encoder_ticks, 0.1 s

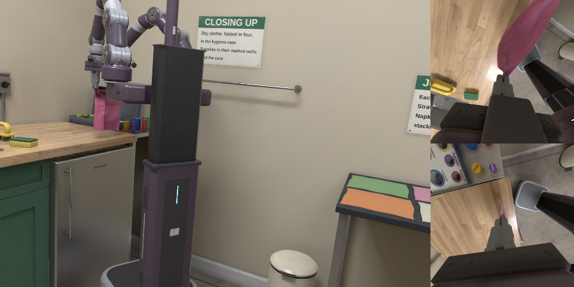R joints -27 32 9 91 0 48 -89, 451 12 1179, 0 0 -100, -90 -43 0, 2. L joints -2 12 10 125 0 33 -44, 364 180 1185, 0 0 -100, -71 -70 0, 2. Torso joints 905. Base. Camera -1436 775 1270, 78 -60 -18, -60 -80 9
1740,2413,2151,3085,2051,2592,1037,2,2027,2187,2163,3469,2048,2420,1551,2,905,0,0,2048

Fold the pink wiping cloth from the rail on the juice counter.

1740,2413,2150,3085,2051,2592,1037,0,2029,2187,2164,3466,2049,2422,1446,0,905,0,0,2048
